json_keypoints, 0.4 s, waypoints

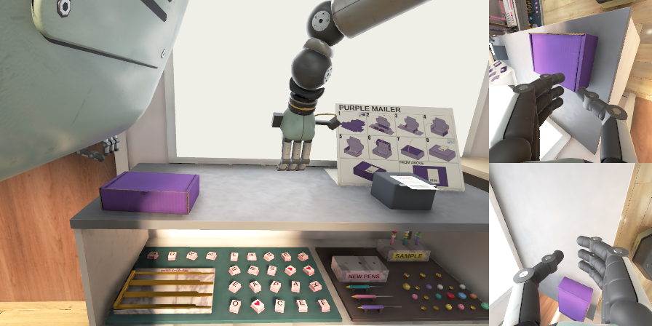R 573 -304 857, 42 4 -91, -90 -7 -42, 22, tips 0 -20 145, 23 19 147, 0 19 147, -23 19 147. L 638 181 848, -4 -64 -77, 5 77 -64, 19, tips 0 19 145, 23 -18 147, 0 -18 146, -23 -18 147. Base. Camera -57 -166 1029, 96 -4 -28, -4 -100 4
{"right": {"points": [522.5, -308.5, 965.8, 592.1, -302.2, 866.0, 554.5, -305.2, 848.3], "thumb": [0.0, -20.2, 144.8], "index": [23.0, 18.8, 146.7], "middle": [0.0, 19.2, 146.6], "ring": [-23.0, 19.2, 146.6]}, "left": {"points": [643.3, 257.4, 940.5, 639.0, 195.9, 835.7, 637.0, 165.6, 861.0], "thumb": [0.0, 19.1, 144.5], "index": [23.0, -17.7, 146.6], "middle": [0.0, -18.1, 146.5], "ring": [-23.0, -18.2, 146.6]}, "base": [0.0, 0.0, 0.000]}

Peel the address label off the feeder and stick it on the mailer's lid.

{"right": {"points": [482.2, -477.1, 949.9, 570.4, -464.8, 866.8, 537.1, -469.1, 841.5], "thumb": [0.0, -20.8, 144.6], "index": [23.0, 18.9, 147.0], "middle": [0.0, 19.3, 146.5], "ring": [-23.0, 19.3, 146.9]}, "left": {"points": [643.1, 256.9, 940.8, 638.9, 195.4, 836.0, 636.9, 165.1, 861.3], "thumb": [0.0, 19.5, 144.7], "index": [23.0, -18.1, 146.7], "middle": [0.0, -17.5, 146.2], "ring": [-23.0, -17.8, 146.3]}, "base": [-0.2, 0.0, 0.000]}
